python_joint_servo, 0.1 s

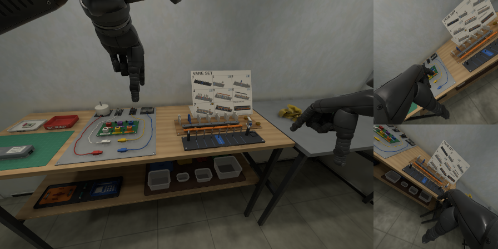R joints 134 81 -78 121 -85 98 -139, 385 -348 1077, 0 0 -100, 100 0 0, 72, tips 15 -12 123, 16 105 124, 6 44 74, -10 40 66, -21 39 60. L joints 134 20 -81 80 86 -98 60, 530 51 1166, 0 0 -100, -100 0 0, 72, tips 15 12 123, 16 -105 124, 6 -44 74, -10 -41 66, -21 -39 60. Torso joints 177. Base. Head -8 23. Camera 172 -13 1280, 83 -13 -53, -14 -99 3
right.servo_j([2.336, 1.407, -1.354, 2.111, -1.491, 1.717, -2.433])
right.gripper.move(0.072)
right.move_thumb(0.015, -0.012, 0.123)
right.move_index(0.016, 0.105, 0.124)
right.move_middle(0.006, 0.044, 0.074)
right.move_ring(-0.010, 0.040, 0.066)
right.move_little(-0.021, 0.039, 0.060)
left.servo_j([2.342, 0.347, -1.406, 1.402, 1.503, -1.712, 1.049])
left.gripper.move(0.072)
left.move_thumb(0.015, 0.012, 0.123)
left.move_index(0.016, -0.105, 0.124)
left.move_middle(0.006, -0.044, 0.074)
left.move_ring(-0.010, -0.041, 0.066)
left.move_little(-0.021, -0.039, 0.060)
torso.move(0.177)
base.move(0.000, 0.000, 0.000)
head.move(-0.146, 0.394)

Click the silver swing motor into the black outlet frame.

right.servo_j([2.336, 1.406, -1.354, 2.110, -1.491, 1.717, -2.433])
right.move_index(0.016, 0.106, 0.124)
right.move_middle(0.006, 0.043, 0.075)
right.move_little(-0.022, 0.039, 0.061)
left.servo_j([2.342, 0.346, -1.406, 1.400, 1.503, -1.712, 1.048])
left.move_index(0.016, -0.106, 0.124)
left.move_little(-0.021, -0.039, 0.059)
base.move(0.037, -0.042, 0.007)
